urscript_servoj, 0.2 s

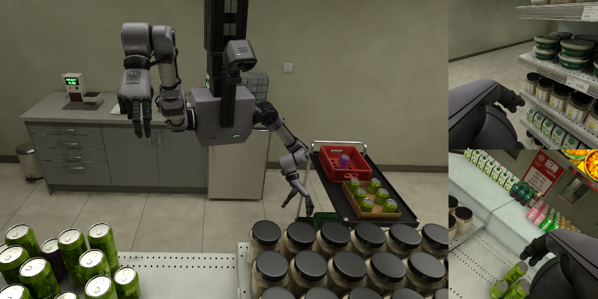R joints 121 7 30 -4 -111 0, 595 -358 1708, 4 2 -100, 99 -16 4, 84, tips 15 -2 124, 25 96 126, 5 97 125, -11 40 66, -27 38 59. L joints -6 42 139 -163 83 -92, 427 254 1136, 41 -38 -83, -67 -74 1, 96, tips 15 12 123, 26 -105 124, 5 -106 125, -16 -106 122, -40 -102 103. Torso joints 622. Base. Camera 1313 -347 2060, -82 23 -52, 25 97 4
servoj([2.1126, 0.1189, 0.5200, -0.0730, -1.9438, -0.0030]) # right
rq_move(32) # right
set_thumb([0.015, -0.002, 0.124]) # right
set_index([0.025, 0.096, 0.126]) # right
set_middle([0.005, 0.097, 0.125]) # right
set_ring([-0.011, 0.040, 0.066]) # right
set_little([-0.027, 0.038, 0.059]) # right
servoj([-0.1035, 0.7295, 2.4233, -2.8496, 1.4521, -1.6039]) # left
rq_move(0) # left
set_thumb([0.015, 0.012, 0.123]) # left
set_index([0.026, -0.105, 0.124]) # left
set_middle([0.005, -0.106, 0.125]) # left
set_ring([-0.016, -0.106, 0.122]) # left
set_little([-0.040, -0.102, 0.103]) # left
set_torso([0.622])
set_base([0.000, 0.000, 0.0000])

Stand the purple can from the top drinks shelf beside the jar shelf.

servoj([2.0326, 0.1669, 0.5469, -0.1101, -1.8672, 0.0294]) # right
rq_move(67) # right
set_thumb([0.015, 0.004, 0.125]) # right
set_index([0.025, 0.093, 0.126]) # right
set_middle([0.005, 0.093, 0.125]) # right
set_ring([-0.011, 0.040, 0.065]) # right
set_little([-0.027, 0.038, 0.058]) # right
